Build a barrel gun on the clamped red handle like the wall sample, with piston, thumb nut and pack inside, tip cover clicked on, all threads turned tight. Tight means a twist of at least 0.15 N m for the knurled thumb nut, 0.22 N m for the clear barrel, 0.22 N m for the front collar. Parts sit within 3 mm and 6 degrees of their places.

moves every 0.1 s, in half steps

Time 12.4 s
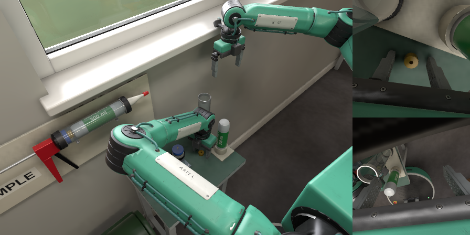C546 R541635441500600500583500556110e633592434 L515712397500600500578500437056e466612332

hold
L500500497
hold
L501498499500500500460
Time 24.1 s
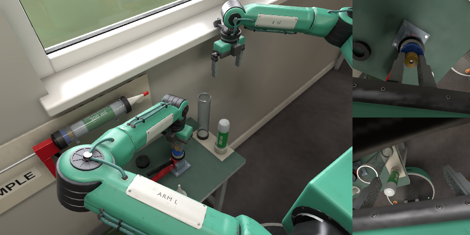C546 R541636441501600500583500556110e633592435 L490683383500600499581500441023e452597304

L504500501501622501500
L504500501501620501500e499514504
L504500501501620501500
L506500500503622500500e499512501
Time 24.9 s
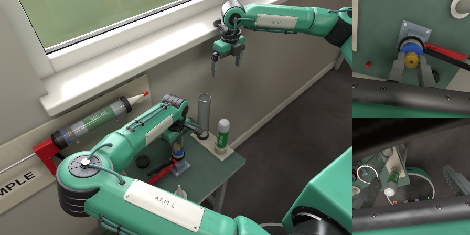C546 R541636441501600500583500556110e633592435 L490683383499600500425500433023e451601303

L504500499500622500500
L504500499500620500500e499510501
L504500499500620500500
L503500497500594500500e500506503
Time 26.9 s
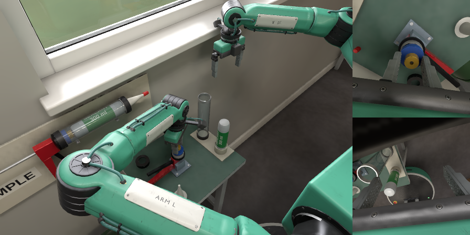C546 R541636441501600500583500556110e633592435 L491684383500600500475500403036e451601304

L501498499501380499500
L501498499501380499500e504494507
L501498499499380499500
L501498499499380499500e506488508
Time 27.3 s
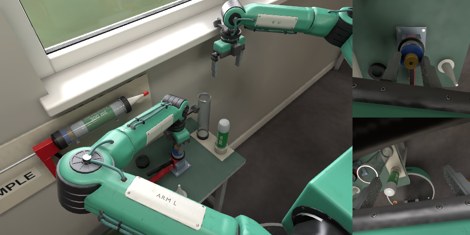C546 R541636441501600500583500556110e633592435 L491684383500600500559500419036e452599304

L501498499500380500500
L501498499500380500500e504486504
L501498499501378499500
L501498499501378499500e504490504
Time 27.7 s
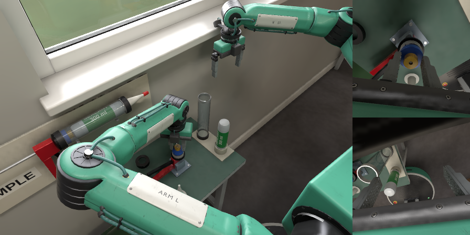C546 R541636441501600500583500556110e633592435 L491684383500600500600500495036e453596304

L501498499499380499500
L501498499499380499500e507488510
L501500499499380499500
L501498499500380500500e506486506
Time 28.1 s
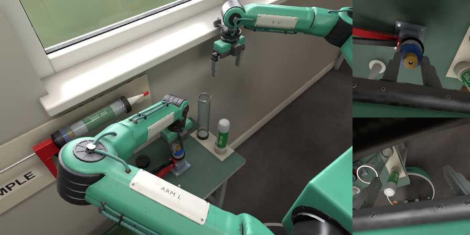C546 R541636441501600500583500556110e633592435 L491684383500600499567500574036e454593305

L501498499500380500500
L501496499501380499500e507486507
L501498499501380499500
L501498499500378500500e510484510
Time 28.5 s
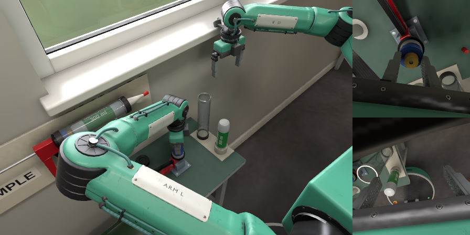C546 R541636441501600500583500556110e633592435 L491684383500600500486500599036e455590306

L503498500500378500500
L501498499500388500500e510484510
L501498499500430500500
L501498499500474500500
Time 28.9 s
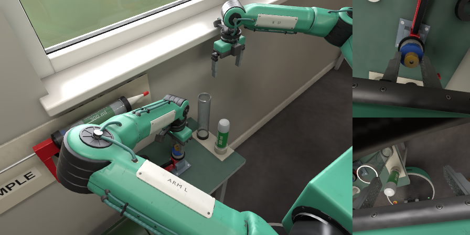C546 R541636441501600500583500556110e633592435 L491684383500600500429500570036e457586307

hold
hold
L501498499501500499481
hold
L501498499500500500500
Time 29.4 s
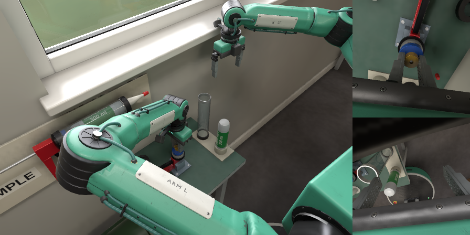C546 R541636441501600500583500556110e633592435 L491684383500600500428500570023e457586307

hold
L501498499500526500500
L501498499500574500500e496514501
L501498499501608501490
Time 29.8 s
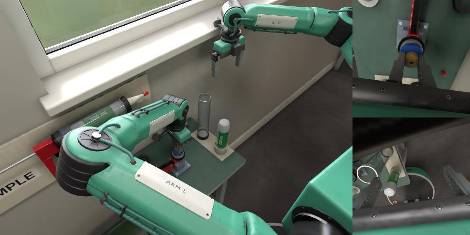C546 R541636441501600500583500556110e633592435 L491684383500600500447500585023e456587307

L501498499501618501500e493520499
L501498499500620503500
L500498500501620501500e494518500
L500498500501620501500
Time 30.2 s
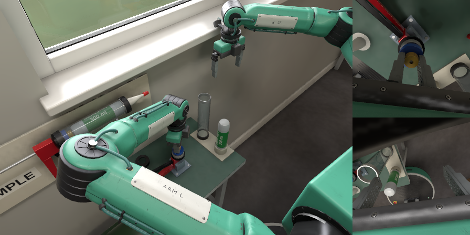C546 R541636441501600500583500556110e633592435 L491684383500600500532500595023e455591306

L500498500501620501500e494518500
L501498501501622501500
L501498501501622501500e496518501
L501498501501620501500e496514499
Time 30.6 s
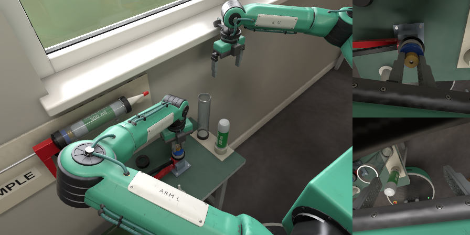C546 R541636441501600500583500556110e633592435 L491684383500600499594500535023e453595305

L501498501501620501500
L501498501501620501500e497512500
L503498503501620501500
L504498501501622501500e497510500
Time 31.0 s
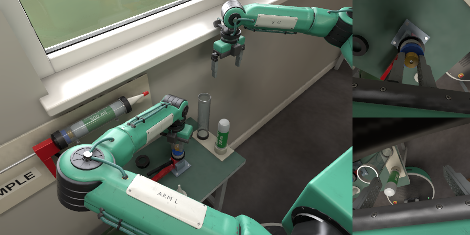C546 R541636441501600500583500556110e633592435 L490684383500600499587500450023e452597304

L504498501503622500500
L504498501503622500500e499510501
L504498501501620501500
L506498500501620501500e499508501
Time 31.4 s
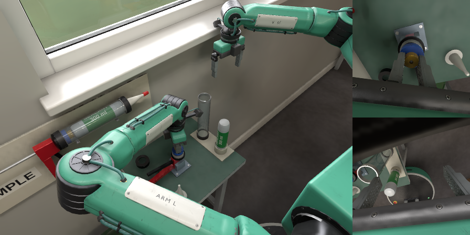C546 R541636441501600500583500556110e633592435 L490684383500600499516499401023e452599304

L506498500503620500500
L506498500503622500500e497514500
L504498499500622500500
L504498499500620500500e499510501
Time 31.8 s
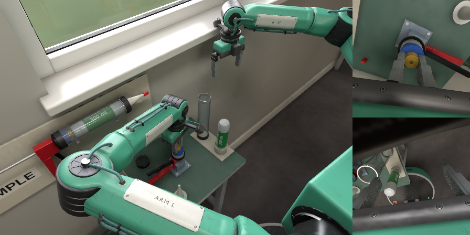C546 R541636441501600500583500556110e633592435 L490684383500600500433500425023e451602303

L504498499501620501500
L504498499501620501500e500506503
L504496499500620500500
L503496497500594500500
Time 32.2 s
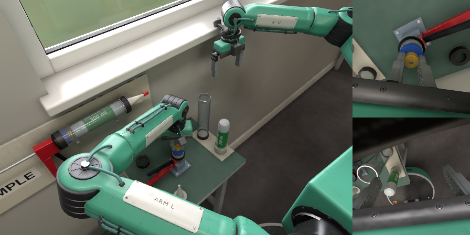C546 R541636441501600500583500556110e633592435 L491684383500600500400500504023e451603303

L503496497500548500500
hold
L503496497500502500500
hold
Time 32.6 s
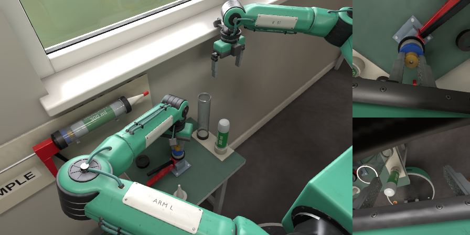C546 R541636441501600500583500556110e633592435 L491684383500600500403500525023e451604303

hold
L503496497500498500513
hold
hold
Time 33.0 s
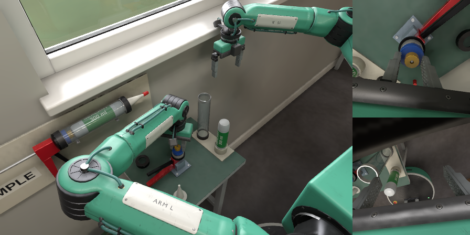C546 R541636441501600500583500556110e633592435 L491683383500600500403500525036e450604303

hold
L500500500500474500500e503496506
L501500499500428500500
L501498499500392500500e504490507
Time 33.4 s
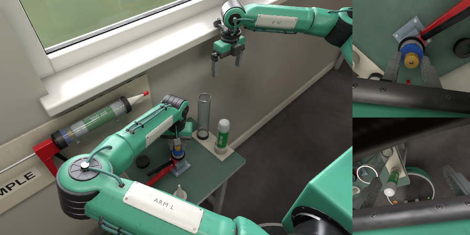C546 R541636441501600500583500556110e633592435 L491684383500600500400500501036e451603303

L501498499501380499500
L501496499501380499500e504494507
L501498499499380499500
L501498499499380499500e504492507
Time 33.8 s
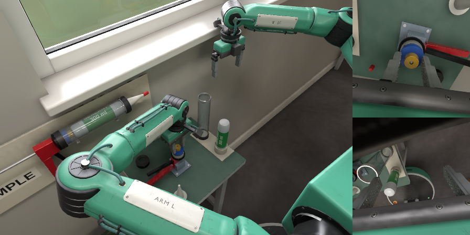C546 R541636441501600500583500556110e633592435 L491683383500600500435500424036e451601303

L501498499500380500500
L501498499500380500500e504492507
L501498499500380500500
L501498499500380500500e503494506
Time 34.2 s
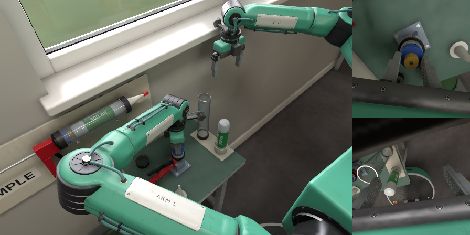C546 R541636441501600500583500556110e633592435 L491684383500600500518500402036e452599304

L501498499500378497500e503490503
L501498499500378497500
L501498499500380500500e504492507
L501498499500380500500
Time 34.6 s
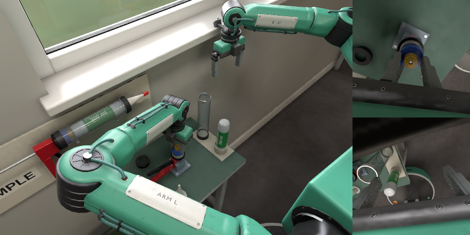C546 R541636441501600500583500556110e633592435 L491684383500600500588500452036e452597304

L501498499500380500500e507488510
L501500499499380499500
L501498499499380499500e507488510
L501498499501380499500
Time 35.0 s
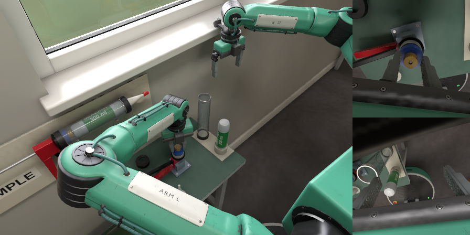C546 R541636441501600500583500556110e633592435 L491684383500600499593500538036e453595305

L501496499501380499500e506488506
L501498499500380500500
L500498500500380500500e507484507
L501498499501380499500
